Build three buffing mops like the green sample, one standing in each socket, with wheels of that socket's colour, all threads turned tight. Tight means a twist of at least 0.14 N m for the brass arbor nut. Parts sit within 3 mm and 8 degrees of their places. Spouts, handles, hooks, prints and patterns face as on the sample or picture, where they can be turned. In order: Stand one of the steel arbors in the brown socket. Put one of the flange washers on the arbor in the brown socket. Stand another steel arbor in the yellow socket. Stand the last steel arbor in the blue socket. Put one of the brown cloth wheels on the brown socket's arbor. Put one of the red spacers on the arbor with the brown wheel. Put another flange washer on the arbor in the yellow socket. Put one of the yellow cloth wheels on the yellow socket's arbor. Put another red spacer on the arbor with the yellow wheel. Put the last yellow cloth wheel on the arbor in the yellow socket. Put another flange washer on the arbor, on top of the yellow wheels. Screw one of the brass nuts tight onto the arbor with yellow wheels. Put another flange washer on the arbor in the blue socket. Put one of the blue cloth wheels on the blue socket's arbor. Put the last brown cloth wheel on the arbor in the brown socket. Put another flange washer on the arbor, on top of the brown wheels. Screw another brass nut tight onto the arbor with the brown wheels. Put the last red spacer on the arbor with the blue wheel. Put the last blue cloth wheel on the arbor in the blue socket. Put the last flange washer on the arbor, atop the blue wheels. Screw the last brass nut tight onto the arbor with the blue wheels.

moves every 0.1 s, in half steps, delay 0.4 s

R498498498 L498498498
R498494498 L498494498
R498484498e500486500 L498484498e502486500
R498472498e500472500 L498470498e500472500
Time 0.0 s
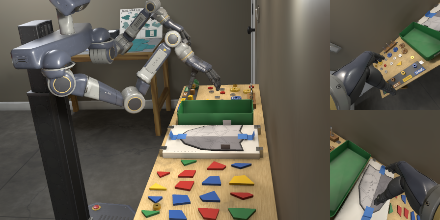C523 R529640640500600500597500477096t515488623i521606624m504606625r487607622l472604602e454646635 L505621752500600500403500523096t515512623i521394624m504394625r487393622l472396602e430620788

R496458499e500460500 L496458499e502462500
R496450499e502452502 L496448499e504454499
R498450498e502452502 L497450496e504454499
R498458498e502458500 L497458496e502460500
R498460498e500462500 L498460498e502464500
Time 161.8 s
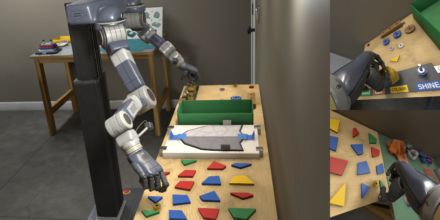C523 R477680516500600500573500432024t516520606i517574608m506544574r490540566l478539560e466637607 L521676749500600500400500496005t521469606i520442607m507456563r490459557l479460552e464612821

L504500513500518500500i502510496
Lt498485492i502511494
Lt494501503i499498504m499502512r500503510l501503509
Lt494499502
L501500504500500500500t494498502
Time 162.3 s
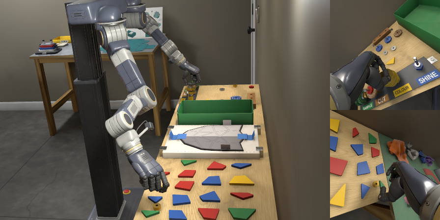C523 R478680516500600500573500432024t516520606i517574608m506544574r490540566l478539560e466637607 L522676748500600500402500521000t523460603i520451603m507455562r490457556l478458551e467602824

L499502504t494495500m500499503r500500503
Lt496494497i501506497m500499500r500499500l500499500
Lt498487491i503513491m500500498r500500498l500499498
Lt499481486i504518486m500500497r500500497l501500497
L502502510500498500500t500482486i504516487r500500498l501500498
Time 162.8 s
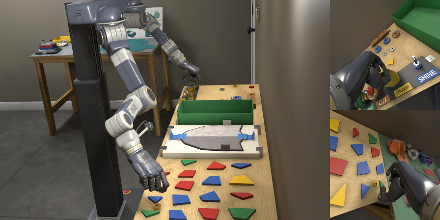C523 R477680516500600500573500432024t516520606i517574608m506544574r490540566l478539560e466637607 L522675747500600500403500523000t522461607i519448608m506457573r490460565l479461559e467601824

L497502515500490500500t498491494i502506493m500500499l501500500
L489502520500484500500t496506499i499490499m500500502r500500502l500500502
L486504523502482500500t495517501i498481501
L486504523502478500500t495519502i497480503m500500502r500500502l500500502
L489504520502472500500t494518502m500500502l500500501
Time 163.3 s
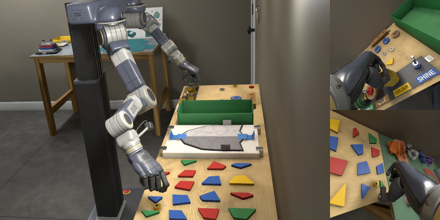C523 R478680516500600500573500432024t516520606i517574608m506544574r490540566l478539560e466637607 L521675747500600499403500523000t522459606i520450607m506457571r490460563l479461557e467602824

L494500509500466500500t494510500r500500501
L496498501498462500500t498502500i500499500
L498498498500460500500t500498500
L498498500500462500500t501496500i500501500
L498498500500464500500
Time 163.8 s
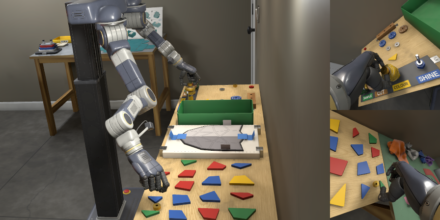C523 R478680516500600500573500432024t516520606i517574608m506544574r490540566l478539560e466637607 L519676751500600501400500503018t518476607i517430608m506457573r490460565l479461559e460609823

L498500500500464500500
L496500501500470500500i500501500
L496500503502484500500
hold
L498500500500500500500
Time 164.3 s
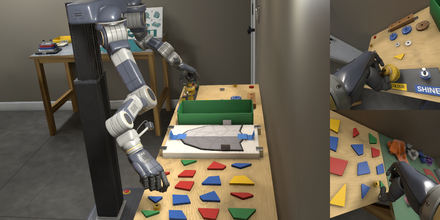C523 R478680516500600500573500432024t516520606i517574608m506544574r490540566l478539560e466637606 L518676751500600500407500464019t516477606i517429608m506457574r490460566l479461559e459628812

hold
Lt501496500i501505500
L498498498
L499498496t501496500i501506500
Li500506500
